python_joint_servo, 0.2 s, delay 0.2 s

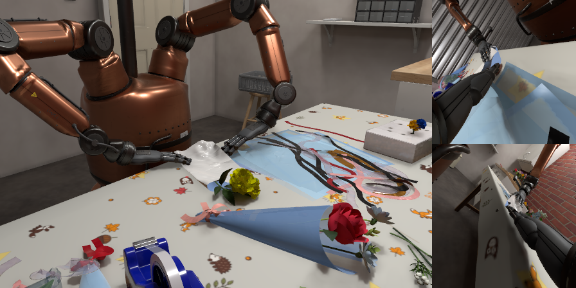R joints 70 63 32 123 -128 -15 9, 346 -176 710, 17 32 -93, 44 82 36, 25, tips 47 87 62, 23 120 81, 4 129 85, -14 122 82. L joints -1 65 -10 89 39 49 -143, 451 58 732, -2 -9 -100, 31 95 -9, 25, tips 46 -87 62, 22 -120 82, 4 -129 85, -15 -121 82. Torso joints 71. Camera 1054 -745 1148, -62 70 -35, 74 67 1
right.servo_j([1.230, 1.105, 0.551, 2.138, -2.238, -0.266, 0.163])
right.gripper.move(0.025)
right.move_thumb(0.047, 0.087, 0.062)
right.move_index(0.023, 0.120, 0.081)
right.move_middle(0.004, 0.129, 0.085)
right.move_ring(-0.014, 0.122, 0.082)
left.servo_j([-0.023, 1.132, -0.180, 1.549, 0.689, 0.853, -2.489])
left.gripper.move(0.025)
left.move_thumb(0.046, -0.087, 0.062)
left.move_index(0.022, -0.120, 0.082)
left.move_middle(0.004, -0.129, 0.085)
left.move_ring(-0.015, -0.121, 0.082)
torso.move(0.071)

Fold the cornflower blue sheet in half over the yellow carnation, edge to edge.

right.servo_j([1.227, 1.114, 0.545, 2.129, -2.239, -0.267, 0.160])
right.gripper.move(0.024)
right.move_thumb(0.046, 0.088, 0.062)
right.move_index(0.023, 0.120, 0.082)
right.move_middle(0.004, 0.128, 0.086)
right.move_ring(-0.015, 0.121, 0.082)
left.servo_j([-0.027, 1.133, -0.183, 1.549, 0.688, 0.848, -2.485])
left.gripper.move(0.023)
left.move_index(0.023, -0.120, 0.081)
left.move_middle(0.004, -0.125, 0.089)
left.move_ring(-0.015, -0.121, 0.083)
